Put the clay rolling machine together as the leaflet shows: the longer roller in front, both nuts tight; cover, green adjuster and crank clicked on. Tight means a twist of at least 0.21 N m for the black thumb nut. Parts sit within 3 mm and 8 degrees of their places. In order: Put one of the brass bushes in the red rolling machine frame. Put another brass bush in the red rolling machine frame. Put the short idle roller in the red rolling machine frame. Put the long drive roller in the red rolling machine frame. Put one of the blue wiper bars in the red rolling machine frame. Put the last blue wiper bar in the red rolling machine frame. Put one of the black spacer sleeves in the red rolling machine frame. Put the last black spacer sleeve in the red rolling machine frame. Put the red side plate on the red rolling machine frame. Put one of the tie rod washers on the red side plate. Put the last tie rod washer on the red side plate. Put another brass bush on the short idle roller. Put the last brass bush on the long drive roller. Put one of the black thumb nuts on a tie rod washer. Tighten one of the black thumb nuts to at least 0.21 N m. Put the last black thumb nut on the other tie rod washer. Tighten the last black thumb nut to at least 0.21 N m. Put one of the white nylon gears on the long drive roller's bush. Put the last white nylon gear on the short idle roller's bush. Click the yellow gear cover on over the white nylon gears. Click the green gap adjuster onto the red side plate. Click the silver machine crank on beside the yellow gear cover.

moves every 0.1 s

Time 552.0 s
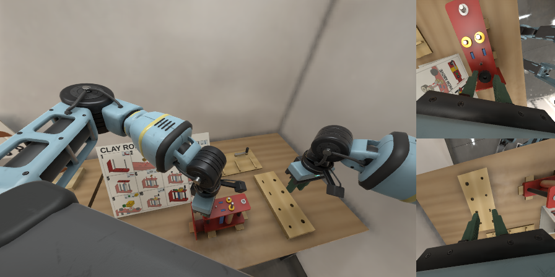C541 R574615312500600500402500479028e624555254 L499618299501600500479501402034e429544327

L500500500500447500500
L500500500500447500500
L500500500500447499500
L500500500500448499500e499502500
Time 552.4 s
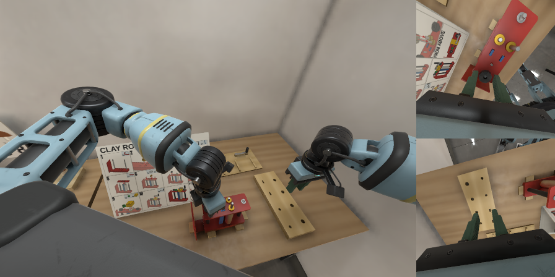C541 R574615312500600500402500479028e624555254 L499618299502600501557500418034e428546327

L500500500499448500500
L501500500499447500500
L500500500500446500500e500504500
L500500500500447499500
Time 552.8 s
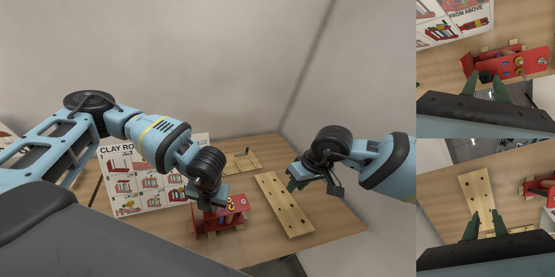C541 R574615312500600500402500479028e624555254 L499618299501600501599499483034e428548327

L500500500500450499500
L500501500500469500500e500501501
L500500500
L500499500500499500500
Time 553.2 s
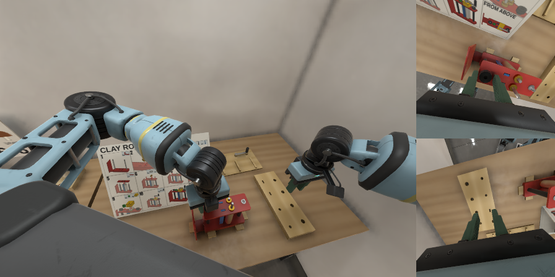C541 R574615312500600500402500479028e624555254 L499618299501600502595498531034e428548327

L500499500500500500482
L500500500
hold
hold
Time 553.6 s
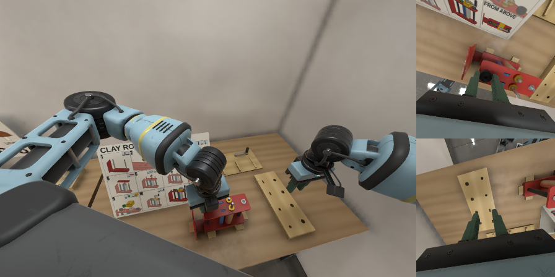C541 R574615312500600500402500479028e624555254 L499618299501600502595498531026e428548327

hold
hold
L500501500500504500500
L500501500500523500500
L500501500500543500500
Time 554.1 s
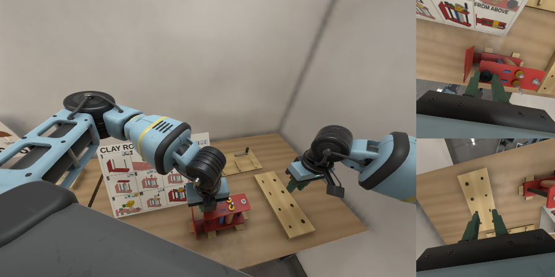C541 R574615312500600500402500479028e624555254 L499618299502600502600498507026e428548327

L500501500500551501500e501495500
L501501500500553501500
L501501500501554501500
L501501500501553501500e503495500
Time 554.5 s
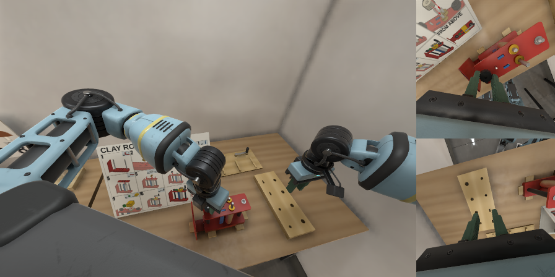C541 R574615312500600500402500479028e624555254 L499618299502600501575499433026e428547327

L501501500501553501500
L501501500501554501500
L501501499501553501500e504495501
L501501499501553500500
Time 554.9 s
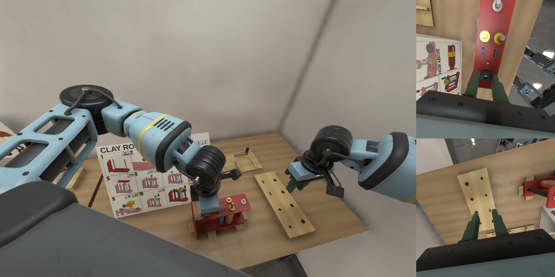C541 R574615312500600500402500479028e624555254 L499618299501600500503500400026e429544327

L502501499501553500500
L502501499501554501500e504495500
L501501499501554500500
L501501498500554500500
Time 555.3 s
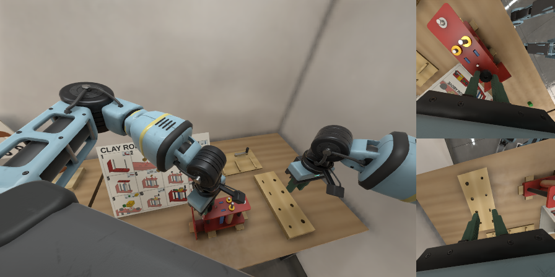C541 R574615312500600500402500479028e624555254 L499619300501600500429501429026e429543327

L501501498500554500500e503496500
L501501498500553500500
L501501498500554500500
L501501498500554500500e503496500
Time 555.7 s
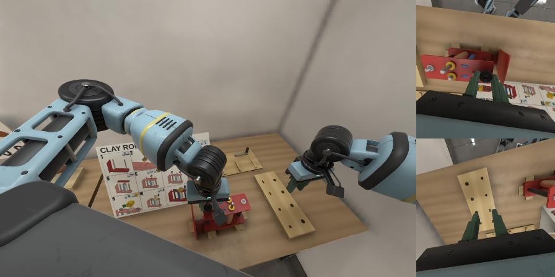C541 R574615312500600500402500479028e624555254 L499619300501600501400501502026e430542327

L500501498500554501500
L500501498501554501500
L500501498501554501500
L500501498500554501500e503496500
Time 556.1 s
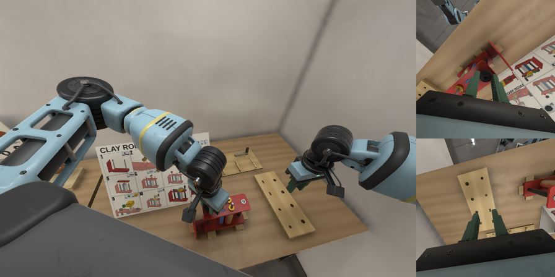C541 R574615312500600500402500479028e624555254 L499618300501600501433500574026e430540326

L500501498500553501500
L499501498501554502500
L499501499501553502500
L499501499501549501500e503495499
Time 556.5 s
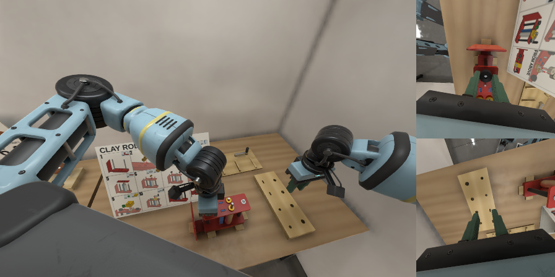C541 R573615312500600500402500479028e624555254 L499618299501600501507499600026e431539326

L499501499501531501500
hold
hold
hold
L499500499501500500510
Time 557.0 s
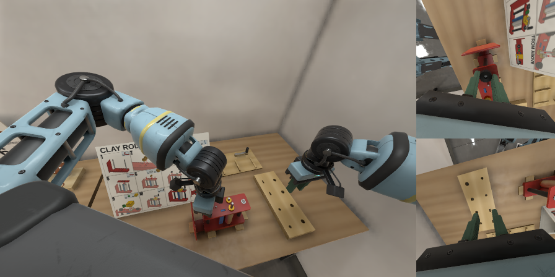C541 R574615312500600500402500479028e624555254 L499619299501600501525499597026e431538326

L499501499501500500507
hold
hold
L500500500500496500500
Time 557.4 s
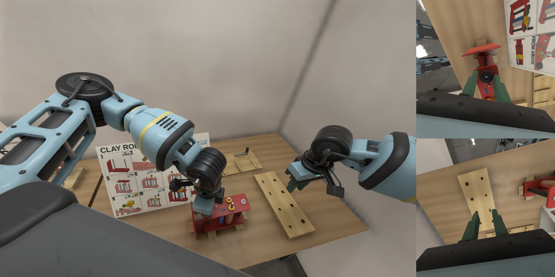C541 R574615312500600500402500479028e624555254 L499619299501600502525498597033e432538326

L500500500500477500500
L500500500499457500500
L500500500499449499500e499502500
L499500501500447499500
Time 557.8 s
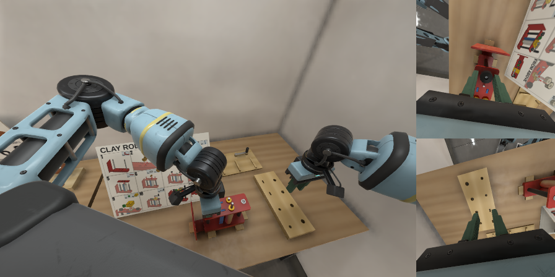C541 R574615312500600500402500479028e624555254 L499619299501600501472499596033e431539326

L500500500500447500500
L500500500499447500500e500503500
L500500500499447499500
L500500500500447499500
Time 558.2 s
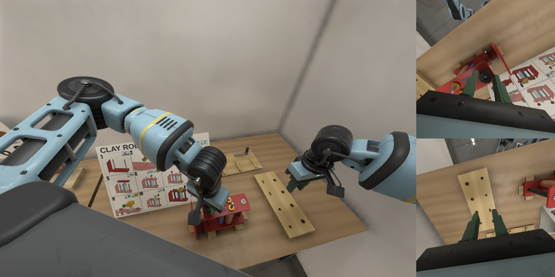C541 R574615312500600500402500479028e624555254 L499619299501600501411500546033e430540327

L500501500500447500500e500503500
L500500500500447500500
L500500499499447499500
L500501500499447499500e498503501
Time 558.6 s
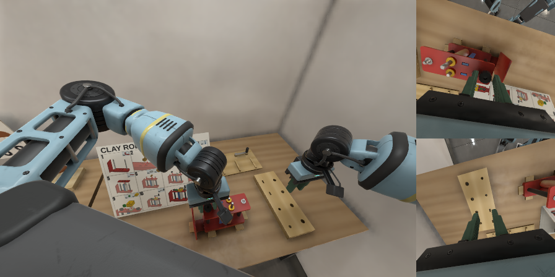C541 R574616312500600500402500479028e624555254 L499619299501600501406501467033e430543327

L500500500500447500500
L500499500500448500500
L500499500500447499500
L500501500500447499500e498503500
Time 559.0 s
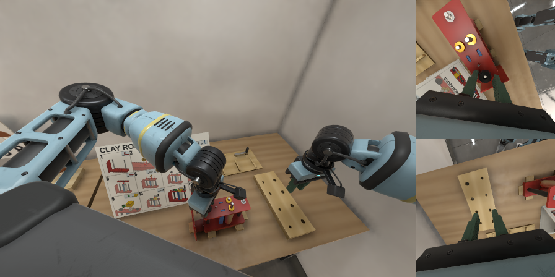C541 R573615312500600500402500479028e624555254 L499618299501600501459501409033e429544327

L500501500500447499500
L501500500500447500500
L500500500499446500500e499503500
L500500500499447499500
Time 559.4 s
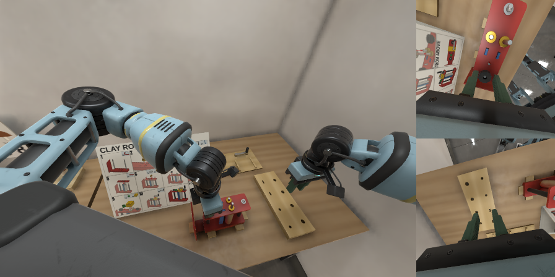C541 R574615312500600500402500479028e624555254 L499619299501600501539500408033e429545327

L500500500500448499500
L500500500500447500500e500504500
L500500500500447500500
L500500500500447500500
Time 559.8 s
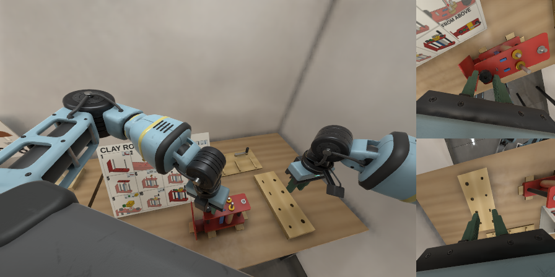C541 R574615312500600500402500479028e624555254 L499619299501600501593499464033e428548327

L500501500499447499500e499504500
L500500500500451499500
L500500500500470500500
L500500500500489500500
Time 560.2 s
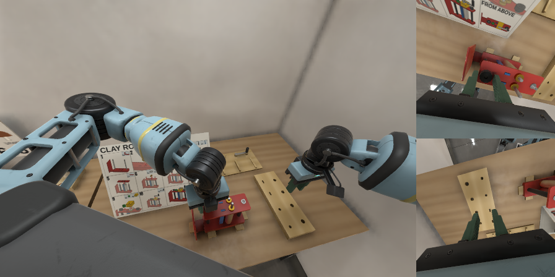C541 R574615312500600500402500479028e624555254 L499619299501600502596498529033e428549327

hold
L500500500500500500483
hold
hold
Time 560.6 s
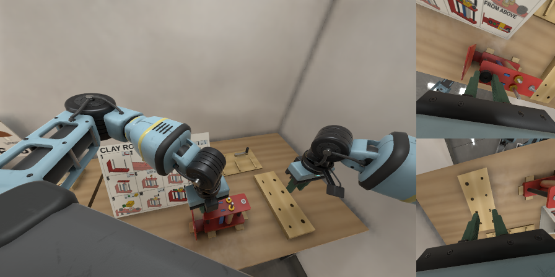C541 R574615312500600500402500479028e624555254 L499619299501600502595498531027e428549327

hold
hold
hold
L499500500500504500500
L499500500500523500500
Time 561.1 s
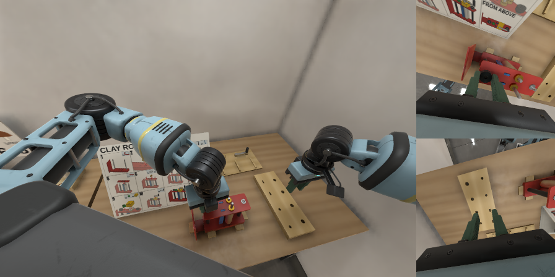C541 R574615312500600500402500479028e624555254 L499619299502600502597498524026e428549327

L499500500500543501500
L500500500500551501500e502493500
L500500500501553501500
L500500500501553501500
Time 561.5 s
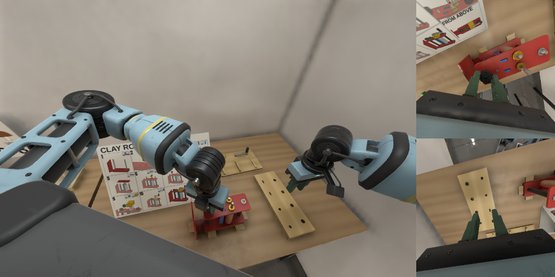C541 R574615312500600500402500479028e624555254 L499619299502600501586499450026e428548327

L500500500501553501500e503494500
L500500500501554501500
L500500499501553501500
L501500499501553501500e504494500
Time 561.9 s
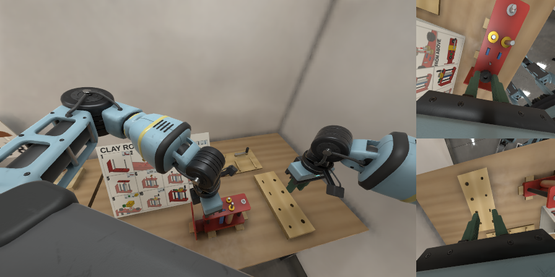C541 R574615312500600500402500479028e624555254 L499619299502600501523500403026e428546327

L501500499501553501500
L501500499501554500500
L501500499501554500500
L500500499501553500500e503494500
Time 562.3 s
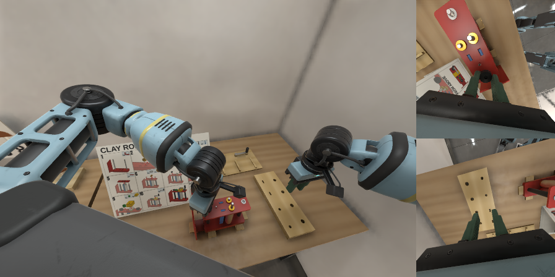C541 R574616312500600500402500479028e624555254 L499619300501600500444501417026e429544327

L500500499501552500500
L500500498501553500500
L500500498501554500500
L500500498500553500500e503495500
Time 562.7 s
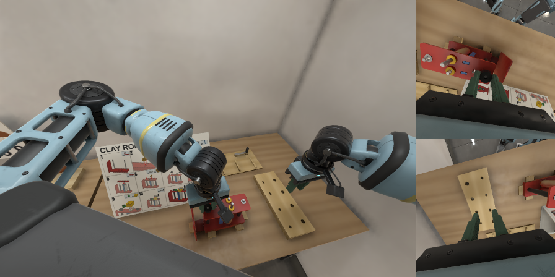C541 R574615312500600500402500479028e624555254 L499619299500600501402501483026e430542326

L500500498500553500500
L500500498500554501500
L499500498500553501500e502496499
L499500498500552501500
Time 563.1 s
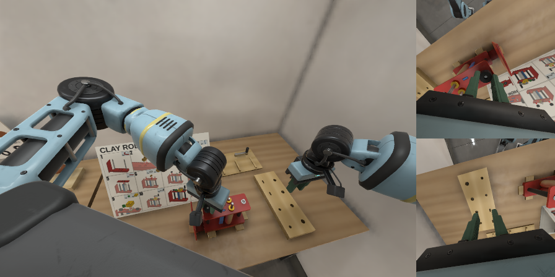C541 R574615312500600500402500479028e624555254 L499619300501600501420500559026e431540327

L499500498500553501500
L499500498501554501500e503495500
L499500498501553501500
L499500499501552502500
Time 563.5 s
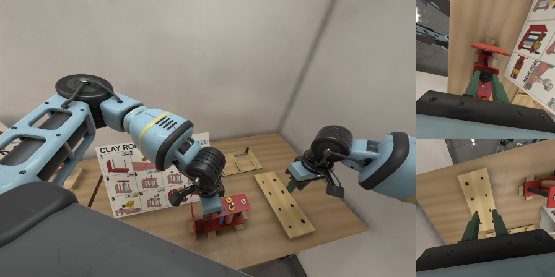C541 R573615312500600500402500479028e624555254 L499619299502600501488499599026e431539326

L499500499501549502500
L499500499501531501500
hold
L499500499501502500500
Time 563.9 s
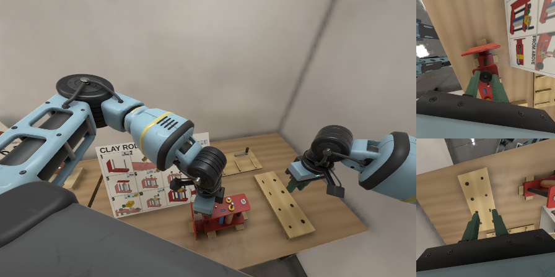C541 R573615312500600500402500479028e624555254 L499619299501600500525499597026e431539326

hold
hold
L500500500500500500500
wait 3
L500500500500500500510
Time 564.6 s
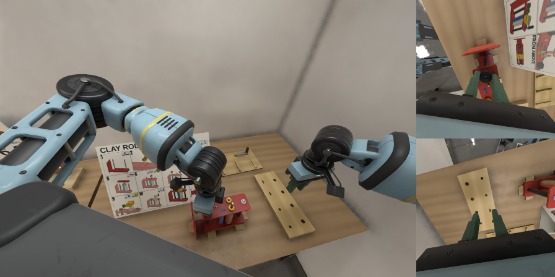C541 R574615312500600500402500479028e624555254 L499619299501600500526500597026e431539326

L499500499501499500508
L498499499
L499499499501500500500
L500500500501499500500
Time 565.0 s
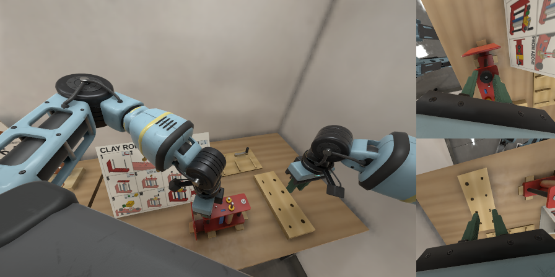C541 R574615312500600500402500479028e624555254 L499619299501600502525498597034e431539326

L500500500500482500500
L500500500499460500500
L500500500500449500500e499502501
L499500500500447500500
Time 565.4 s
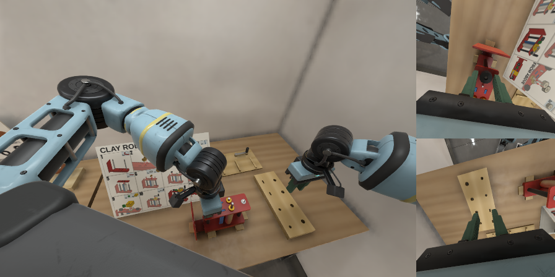C541 R574615312500600500402500479028e624555254 L499619299500600502466498594034e431540326

L500500500500448500500
L500501500499447500500e499502500
L500501500499447499500
L500500500500446499500
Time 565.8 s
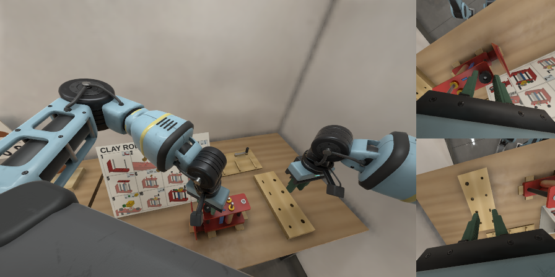C541 R574615312500600500402500479028e624555254 L499619299500600500409500540034e430541327

L500500499500447500500
L500500500500447500500e500501500
L500500500500447500500
L500500500499447500500
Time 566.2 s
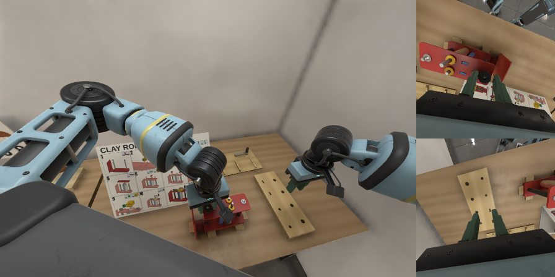C541 R574615312500600500402500479028e624555254 L499619299500600500408500461034e430543327

L500500500499447500500e497504500
L500500500500447500500
L500500500500447500500
L500500500500447499500e498503500
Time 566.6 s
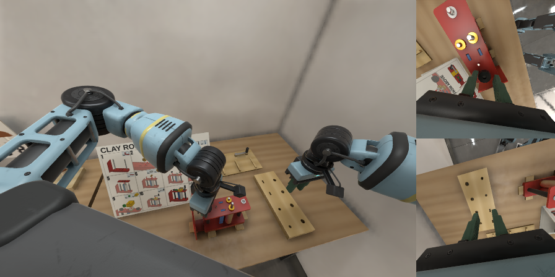C541 R574615312500600500402500479028e624555254 L499619299501600499466499406034e429545327

L500500500500447499500
L500500500500448500500
L500500500500447500500e500502500
L501500500500447500500
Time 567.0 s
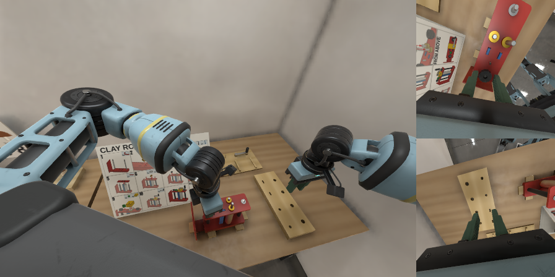C541 R574615312500600500402500479028e624555254 L499619299502600500544499410034e428546327

L501500500500447500500
L500500500499447500500e499504500
L499500500499446500500
L500500500500447500500
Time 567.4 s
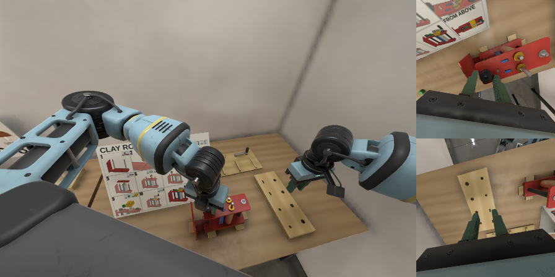C541 R574615312500600500402500479028e624555254 L499619299502600500596498471034e427548327

L500500500500448500500e500504500
L500500500500448500500
L500500500500465500500
L500500500500487500500
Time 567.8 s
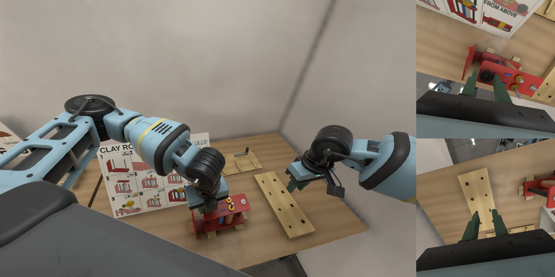C541 R574615312500600500402500479028e624555254 L499619299502600501595498531034e427550327

hold
L500500500500500500482
hold
hold
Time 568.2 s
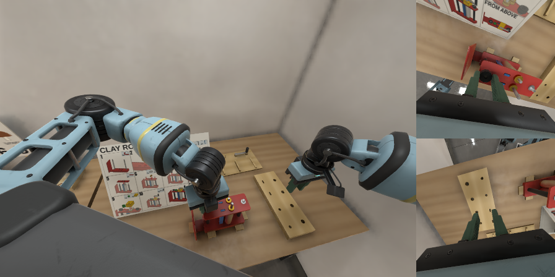C541 R573615312500600500402500479028e624555254 L499619299502600501595498532026e427550327

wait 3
L499501500500501500500
L499501500500517500500
L499501500500538500500e501494500
L499501500500549500500
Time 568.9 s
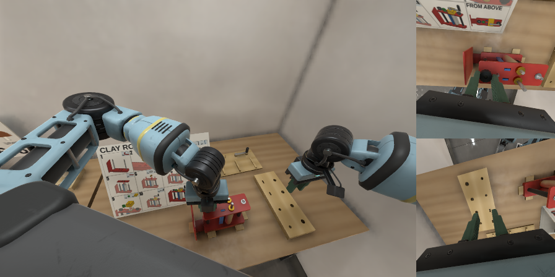C541 R573615312500600500402500479028e624555254 L499619299502600501600498495026e427549327

L499501499501551500500
L500501499501551500500
L500501499500551501500e502494500
L500501499500550501500
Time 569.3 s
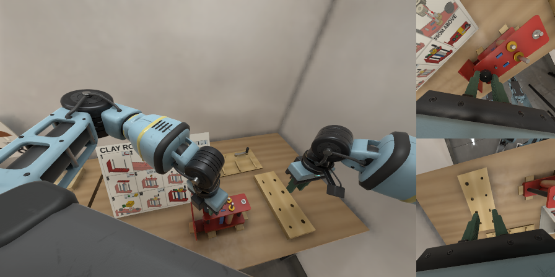C541 R574615312500600500402500479028e624555254 L499619299502600500567498426026e428547327

L500501499501551501500
L500501499501550500500
L500501499500551500500e504494500
L500501498501551500500
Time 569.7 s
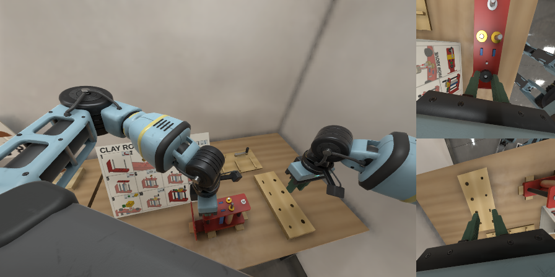C541 R573615312500600500402500479028e624555254 L499619299501600499497499400026e428545327

L500501498501550500500
L500501498500551501500
L500501498500551500500e504496500
L500501497500551500500
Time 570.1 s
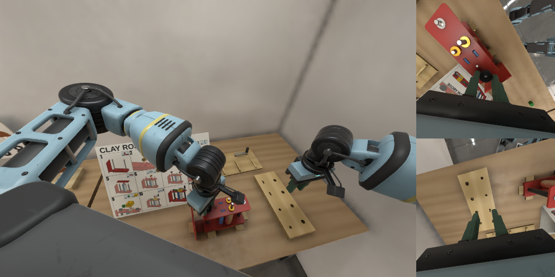C541 R573615312500600500402500479028e624555253 L499619299500600499429500430026e429543326

L500501497500551500500
L500500500500498500500
hold
hold
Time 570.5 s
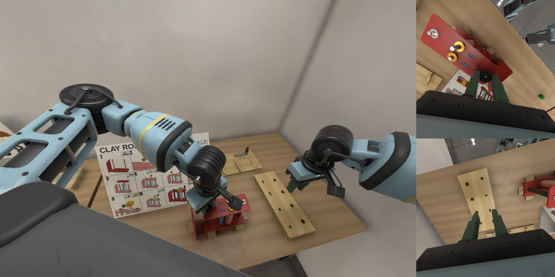C541 R573615312500600500402500479028e624555254 L499619299500600500423500436027e429544327

hold
hold
L500500499500503500500
L500500499500507500500e502496500
L500500499500508500500
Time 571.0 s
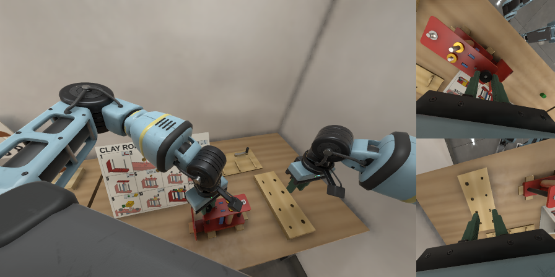C541 R573615312500600500402500479028e624555253 L499619299500600500420500440027e429543327

L500500500500500500500
hold
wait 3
L500500500500500500500
L500500499500504500500
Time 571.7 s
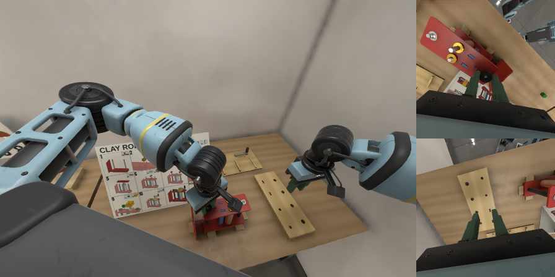C541 R573615312500600500402500479028e624555254 L499619299500600500420500439026e429543327

L500500499500508500500
L501500499500508500500
L500500500500498500500
hold
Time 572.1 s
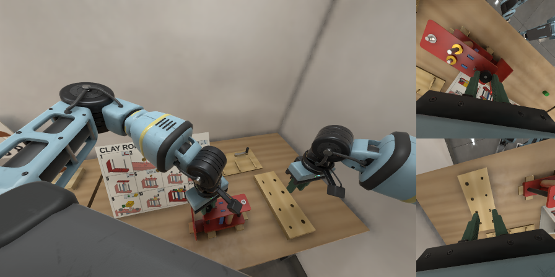C541 R573615312500600500402500479028e624555254 L499619299500600500419500442027e430543327

hold
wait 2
L500500500500504500500
L500500500500508500500
L500500500500507500500
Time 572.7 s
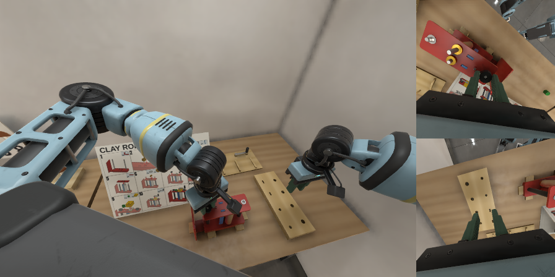C541 R573615312500600500402500479028e624555254 L499619299500600500417500445027e429543327

L500500500500498500500
hold
hold
hold
hold
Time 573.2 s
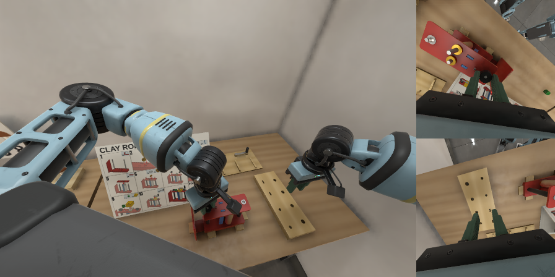C541 R573615312500600500402500479028e624555254 L499619299500600500417500444027e429543327

L500500500500504500500
L500500499500508500500
L500500499500508500500
L500500500500498500500
